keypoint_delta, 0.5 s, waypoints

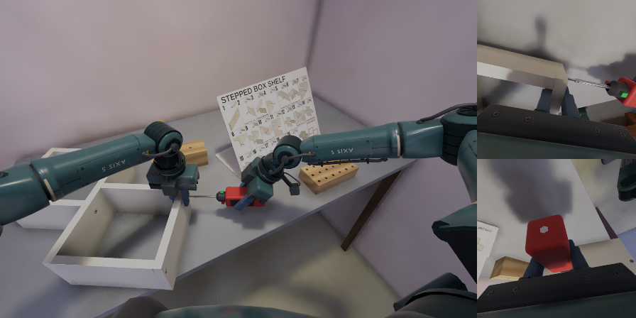R 3 499 389, -53 85 3, -3 2 -100, 42. L -154 484 370, 0 100 2, 100 0 -5, 18. Base. Head -22 42. Camera 580, 0 67 74, 100 0 0

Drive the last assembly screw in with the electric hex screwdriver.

R501500502501502482499497502 L503500499482500501518500499 B500500500
